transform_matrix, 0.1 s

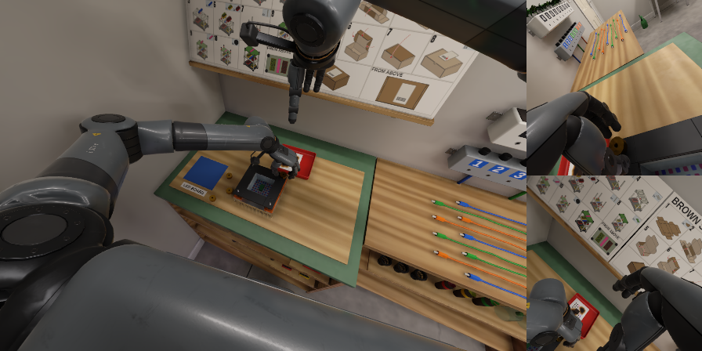R 503 49 453, 0 0 -100, 100 0 0, 96, tips 17 -13 122, 29 106 123, 6 107 125, -18 107 121. L 539 58 108, -2 2 -100, -18 98 2, 35, tips 17 -21 123, 26 -72 124, 6 -72 125, -13 -40 66. Base. Head 16 56. Camera 118 19 712, 54 15 -83, 28 -96 0
right matrix: -0.001 1.000 -0.001 0.503 1.000 0.001 0.001 0.049 0.001 -0.001 -1.000 0.453; gripper: 0.096; thumb: 0.017 -0.013 0.122; index: 0.029 0.106 0.123; middle: 0.006 0.107 0.125; ring: -0.018 0.107 0.121
left matrix: -0.984 -0.176 -0.015 0.539 -0.176 0.984 0.019 0.058 0.011 0.022 -1.000 0.108; gripper: 0.035; thumb: 0.017 -0.021 0.123; index: 0.026 -0.072 0.124; middle: 0.006 -0.072 0.125; ring: -0.013 -0.040 0.066
base: 0.000 0.000 0.000
head: 0.279 0.977

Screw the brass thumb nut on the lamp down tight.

right matrix: 0.000 1.000 0.000 0.503 1.000 0.000 0.000 0.049 0.000 0.000 -1.000 0.453
left matrix: -0.880 -0.474 -0.012 0.540 -0.474 0.880 0.008 0.058 0.007 0.013 -1.000 0.107; middle: 0.006 -0.072 0.124; ring: -0.013 -0.041 0.066
head: 0.280 0.977
